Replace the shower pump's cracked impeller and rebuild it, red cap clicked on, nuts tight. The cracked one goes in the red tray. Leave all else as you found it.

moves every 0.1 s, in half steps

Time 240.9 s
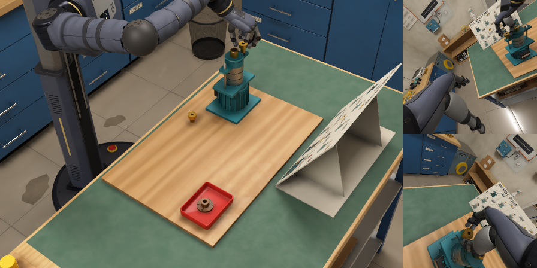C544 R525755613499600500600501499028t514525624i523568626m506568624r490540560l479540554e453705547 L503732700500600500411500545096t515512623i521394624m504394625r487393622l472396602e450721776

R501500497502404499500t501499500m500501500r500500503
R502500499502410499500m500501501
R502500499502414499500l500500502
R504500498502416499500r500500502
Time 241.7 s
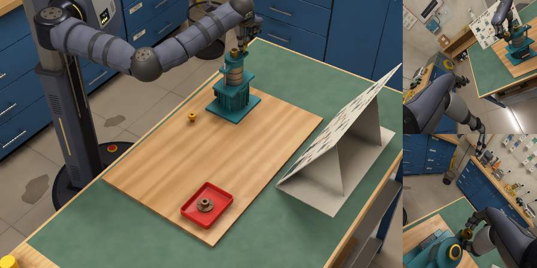C544 R525755612500600500522500597027t515525624i523567626m506568626r490540565l479540558e457726550 L503732700500600500411500545096t515512623i521394624m504394625r487393622l472396602e450720776

R500500500499470498500t500505500m500495500
R498500501500488500500t500504499i500498499m500499499
R498500501t500511497i500496498m500497498r500500498l500500499
Rt501517495i499493498m500494497r500500497l500500497
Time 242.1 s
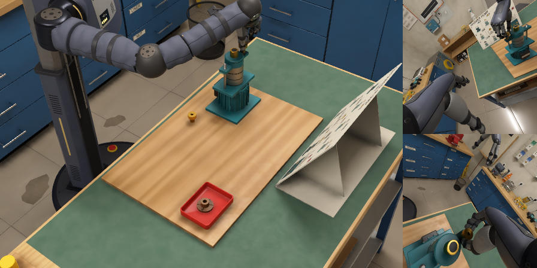C544 R525755612500600501509499600021t515527625i524563625m506564625r490540566l479539559e459726554 L503732700500600500411500545096t515512623i521394624m504394625r487393622l472396602e450721776

Rt501517495i499493498
R501498502500516500500t501518495i499492498m499492498r500500497l501500497
R501498502498554501500t501517495r500500497
R500500500497586499500r500500497l501501498
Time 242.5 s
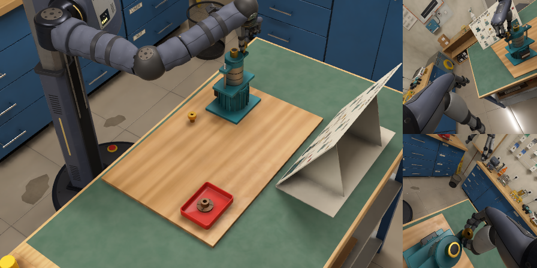C544 R525755612499600500526501596019t515528625i524562625m506563625r490540562l479539555e457726550 L503732700500600500411500545096t515512623i521394624m504394625r487393622l472396602e450721776

R500500500499596498500m500493497r500500497l500500498
R500500500502594499500e475470464
R500500500502592499500r500501497l500500498e486470480
R500500500500592500500
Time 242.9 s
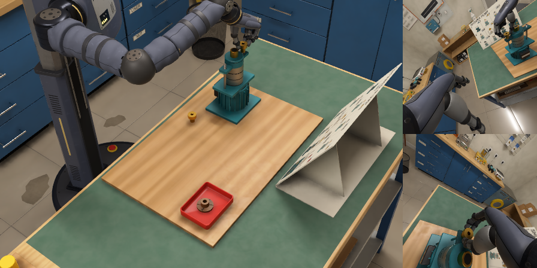C544 R525755612500600500583500556019t515529624i524562625m506563625r491540559l479540553e451721542 L503732700500600500411500545096t515512623i521394624m504394625r487393622l472396602e450721776

R500500500501596502500
R500500500501602502500r499501499l500501499
R500500500500608500500
R500500500498610501500
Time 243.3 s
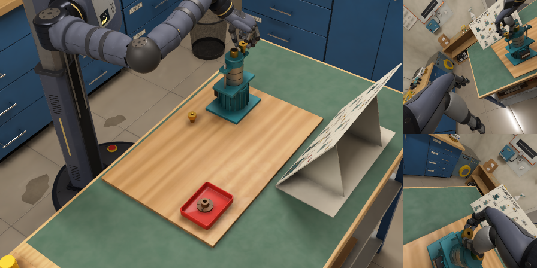C544 R525755612500600501599500484019t514529624i524562625m506564625r490541557l479541552e456716549 L503732700500600500411500545096t515512623i521394624m504394625r487393622l472396602e450721776

R500500500498612501500t503517495r500501499l500501499
R498500501498612501500e539466597
R498500501499612503500e526434604
R498500501499612503500e520442609
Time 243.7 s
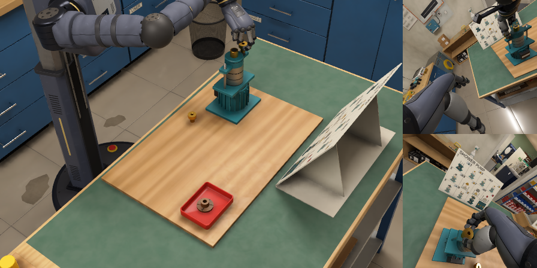C544 R525755612500600500554500416019t515529624i524562625m506564625r490542556l478542551e463708569 L503732700500600500411500545096t515512623i521394624m504394625r487393622l472396602e450720776

R498498501498598501500t502510497i499495498m500495498
R498498501500562500500t500502500i500499500m500499500
R498500501501514502500t500499500i500501500m500501500
R498498501501452502500t500497500i500502500m500502500e487478462
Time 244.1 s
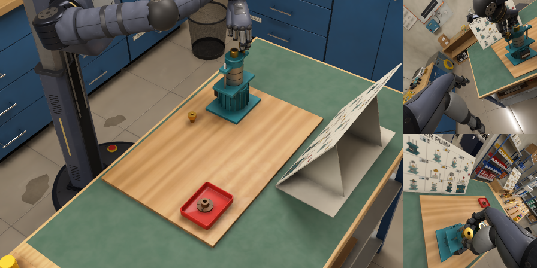C544 R525755612500600500511500401021t515528625i524563625m506565626r490542556l478542551e466706581 L503732700500600500411500545096t515512623i521394624m504394625r487393622l472396602e450720776

R497498499502406499500t500496500i500503500m500503500e472450422
R497500499502390499500i500503500
R497500499500390500500
R499500498500390500500i500502500r500500501l500500501
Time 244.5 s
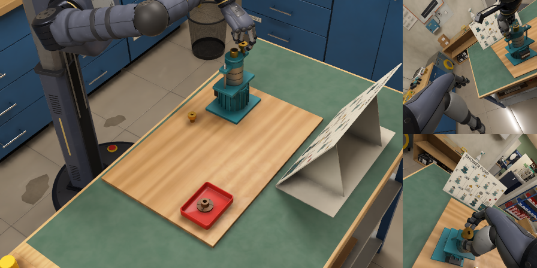C544 R525755613500600500576500435028t515524624i524567625m506568626r490542556l478542551e459700563 L503732700500600500411500545096t515512623i521394624m504394625r487393622l472396602e450721776

R500500500503390501500r500500503l500499504
R500500500503390501500i499501500r500499504l501497504
R499498498502394499500t500501500i499501500m500501500r500498507l500499504e464532431
R501498497502402499500l500500503
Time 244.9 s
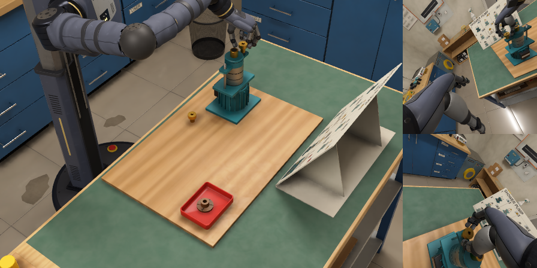C544 R525755613499600499599501512029t515524624i524568625m506568626r490541561l478539555e451706545 L503732700500600500411500545096t515512623i521394624m504394625r487393622l472396602e450721776

R502498499502408499500r500499504l500500503
R502500499502412499500r500500502
R504500498502416499500r500500502l500500502
R504500498502414499500e521560519
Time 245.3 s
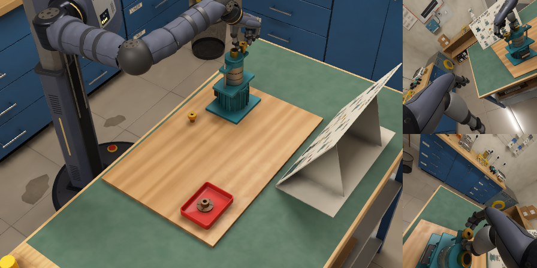C544 R525755612500600499570501571029t515525624i523569625m506569626r490540565l478539558e451715542 L503732700500600500411500545096t515512623i521394624m504394625r487393622l472396602e450721776

R503500501502408499500l501500501e536576544 Le502500499
R500502500500406500500t500505500i500495500m500495500l501499501
R498502501500432500500m500494500
R498500501500470500500t500505500i500495500m500494500
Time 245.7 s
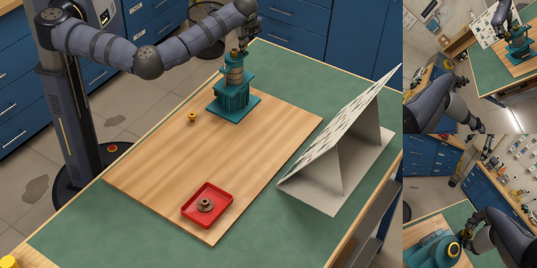C544 R525755612500600500516500599023t515527625i524565626m506565626r490540566l479539559e458725551 L503732700500600500411500545096t515512623i521394624m504394625r487393622l472396602e450721776

R498500501498526501500t500505499i500499499m500499499
R499500498498574501500t501512497i499497499m500498498r500500498l500501498
R499500498500594500500t502518495i499494498m500495497r500500497l501500497
R498500501502594499500t504516495i499493498r500500497l501500497
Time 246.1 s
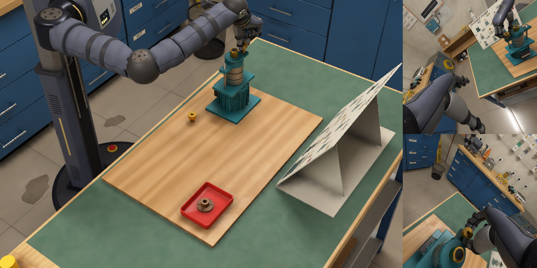C544 R525755612499600499554501584020t513530624i523565625m506564625r490540564l479539558e453724544 L503732700500600500411500545096t515512623i521394624m504394625r487393622l472396602e450721776

R499500503502592499500t504516495i499490497m499492497r500500497l501500497
R500500504500592500500r500500497e495478496
R500500504497594499500r500500497l500500498
R499500503497600499500r500500497l500500498
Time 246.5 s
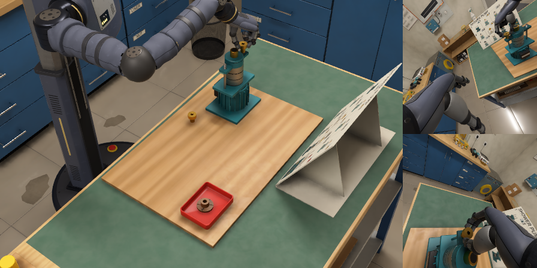C544 R525755612499600500596501529019t513530624i524564625m506563624r490540561l479539555e452719543 L503732700500600500411500545096t515512623i521394624m504394625r487393622l472396602e451721776

R499498503500606500500
R500500504500610500500t505517495r500501497l500501498
R502500504498612501500
R502500504496610502500e543472597
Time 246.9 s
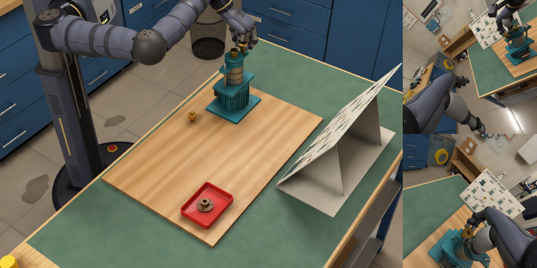C544 R525755612500600501587501450019t513530624i524564625m506563624r491540558l479540552e459715556 L503732700500600500411500545096t515512623i521394624m504394625r487393622l472396602e451721776

R500500504496610502500m500494498r499501499l500501499e531440603
R501500502498612501500e522434608
R501498502497606499500t504513497i499493498m500495499
R501498502498574501500t501504499i500498499m500498499r501500500e516500575
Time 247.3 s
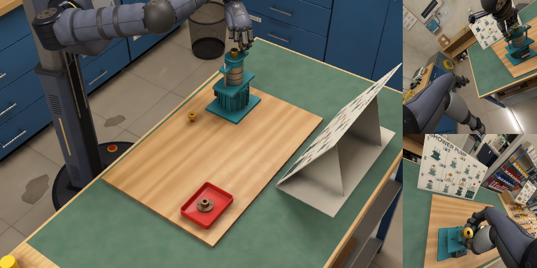C544 R525755612501600500523500403019t513530624i524564625m506563625r490541557l478541551e465706577 L503732700500600500411500545096t515512623i521394624m504394625r487393622l472396602e450720776

R501498502498532501500t500499500i500501500m500500499l500499501
R502498499500470500500t500497500i500502500m500502499
R500500500500418500500t501497500i500503500m500503500
R499500498500394500500e473480408
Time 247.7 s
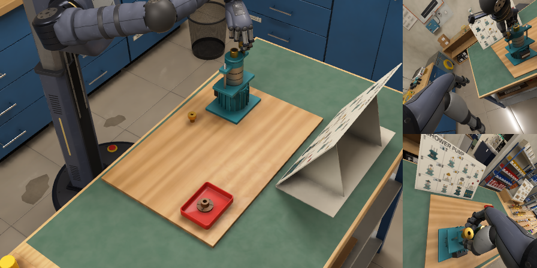C544 R525755613500600500538500407025t513527624i524567625m505567625r491541557l478540552e464704574 L503732701500600500411500545096t515512623i521394624m504394625r487393622l472396602e450721776

R497498499500390500500i500501500
R497498499501390502500t500499500r500499502l501500501
R500500500501390502500e460512408
R500500500500390500500t501499500m500501500l501499504
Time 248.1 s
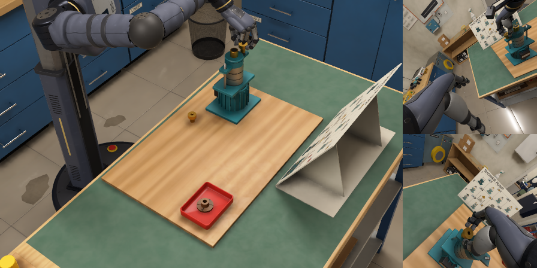C544 R525755613499600500594500466027t513526624i524568625m506567625r491540558l479540553e456704554 L503732700500600500411500545096t515512623i521394624m504394625r487393622l472396602e450721776

R499500498502392499500r499500502l500499502
R501500497502400499500i500501500r499499503l500499502e467522445
R501500497502408499500m501501500r499501504l500500502
R502498499502412499500r500501504
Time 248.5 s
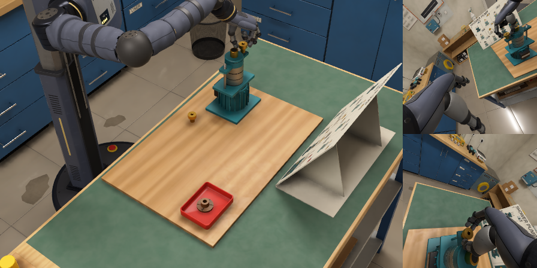C544 R525755612500600499591500541028t514525624i524569625m506568625r490540562l479539556e450709542 L503732700500600500411500545096t515512623i521394624m504394625r487393622l472396602e450721776

R502502499503414501500r500501503l500500502
R504500498501414502500r500500502l500500502
R502500499500410500500r500500502e533570537 Le501500502
R501500502500404500500t501501500i500499500m500499500l500500502e542568560
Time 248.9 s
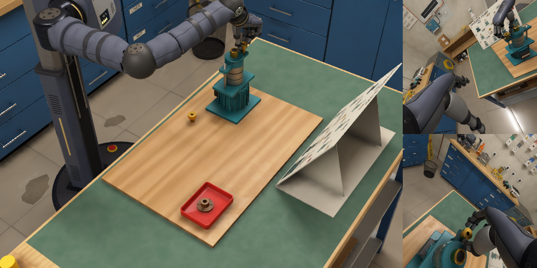C544 R525754612500600500547500588029t514525624i524569625m507569625r490540565l478539559e453721545 L503732700500600500411500545096t515512623i521394624m504394625r487393622l472396602e450721776

R500504500500422500500t501504500i500496500m500496500
R500502500500454500500
R498500501500480500500t500499500i500496500m500496500
R498500501500492500500t500502500i499500500m500501500l501500500
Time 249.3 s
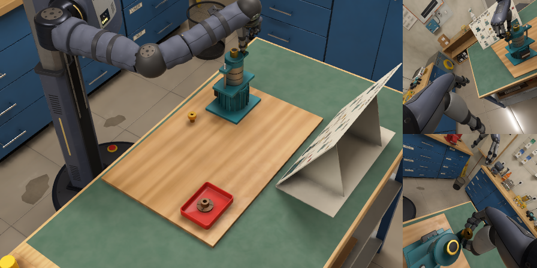C544 R525755612500600500509500600024t515526624i524565625m507565625r490540566l478539560e458726553 L503732700500600500411500545096t515512623i521394624m504394625r487393622l472396602e450721776

Rt500507498i499499499m500499499r500500499l501500498
Rt500511498i499497499m500497499r500500497
Rt500511497l501500497
R501498502500502500500t500512497i500496499m499496499r500500497
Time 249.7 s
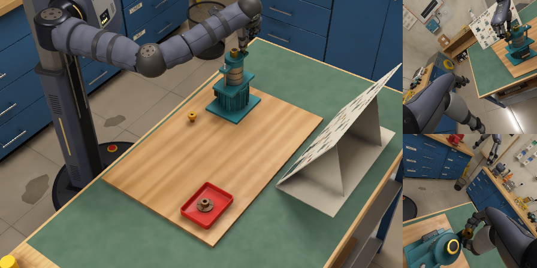C544 R525755612500600500508500600021t516528624i523564625m507564624r490540564l479539558e459726554 L503732700500600500411500545096t515512623i521394624m504394625r487393622l472396602e450721776

R501500502500532500500t501514496i499495499m499495498r500500497l501500497
R501500502497572499500t501515496r500500497
R498498501499592498500r500500497l500500498
R500500500502594499500t501517495i499493498m500494498r500500497l500500498
